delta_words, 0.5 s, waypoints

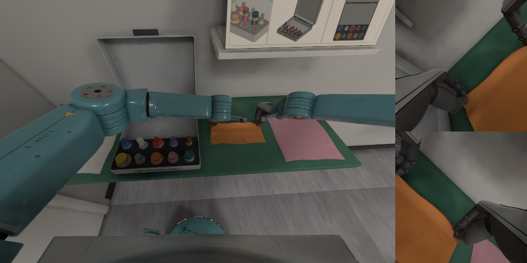R 272 459 386, 0 100 0, -4 0 100, 0, tips 14 40 124, 20 50 126, 4 52 123. L 72 460 378, 0 100 0, 4 0 -100, 0, tips 17 -45 122, 21 -59 124, 5 -50 125. Base. Camera 490, 0 81 59, 100 0 0

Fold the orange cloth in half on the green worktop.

R down 1 away 1t503518493i499483492m500498499 L away 5 tipaway 0t500488495i499510496m500506496 B500500500
